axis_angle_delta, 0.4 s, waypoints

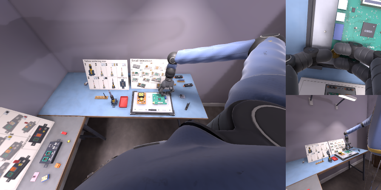R 549 -441 826, -14 5 -99, 31 95 1, 1, tips 0 -13 158, 15 10 159, -15 11 159. Base. Head -22 54. Camera 123 -36 1577, 54 -22 -81, -37 -93 0

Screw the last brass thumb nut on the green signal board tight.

position: -0.4 0.1 -0.2; rotation: -0.14 0.06 -0.99 43.5; gripper: 0.0; thumb: 0.0 0.2 -0.1; index: 0.0 -0.2 0.0; middle: 0.0 -0.2 0.0
base: 0.0 0.0 0.0
